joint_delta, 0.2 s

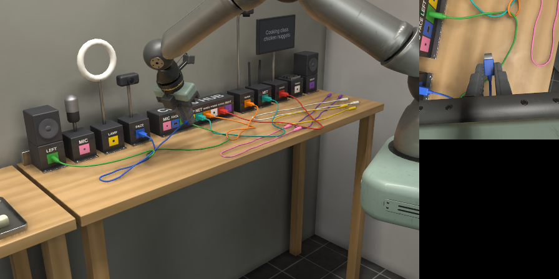R joints -20 51 -8 74 -22 65 118, 648 62 93, -2 -47 -88, -100 4 0, 15. Torso joints 501. Camera -73 1084 497, 50 -79 -35, -85 -53 -3

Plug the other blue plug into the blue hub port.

R507480507539467443439485
